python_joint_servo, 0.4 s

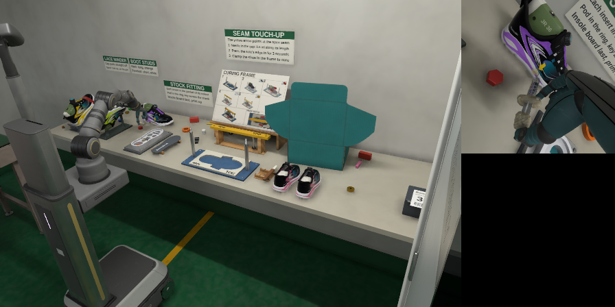R joints -15 51 16 63 -36 41 43, 624 226 78, -9 0 -100, 100 2 -9, 34, tips 13 6 104, 13 69 105, 6 36 60. Torso joints 502. Base. Camera -767 -1344 922, 73 49 -48, 52 -85 -7
arm.servo_j([-0.261, 0.884, 0.277, 1.108, -0.634, 0.721, 0.756])
arm.gripper.move(0.034)
arm.move_thumb(0.013, 0.006, 0.104)
arm.move_index(0.013, 0.069, 0.105)
arm.move_middle(0.006, 0.036, 0.060)
torso.move(0.502)
base.move(0.000, 0.000, 0.000)

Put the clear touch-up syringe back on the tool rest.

arm.gripper.move(0.019)
arm.move_thumb(0.013, 0.009, 0.104)
arm.move_index(0.013, 0.067, 0.105)
arm.move_middle(0.005, 0.036, 0.059)
